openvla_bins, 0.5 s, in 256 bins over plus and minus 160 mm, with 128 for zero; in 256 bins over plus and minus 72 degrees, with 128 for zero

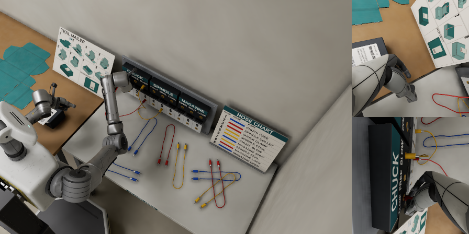R -299 -224 1918, -32 -51 80, 29 75 59, 0, tips 18 38 122, 19 60 122, 7 48 68, -11 46 60. L -577 -61 1872, 79 28 54, 54 7 -84, 11, tips 17 -31 122, 18 -70 123, 7 -47 80, -11 -43 71. Base. Camera 1715, 8 -54 -84

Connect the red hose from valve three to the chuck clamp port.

132 122 132 128 128 128 0 127 128 129 128 128 128 128 128 128 128 128 128 128 128 128 128 128 128 27 128 128 128 128 128 128 128 128 128 128 128 128 128 128 128
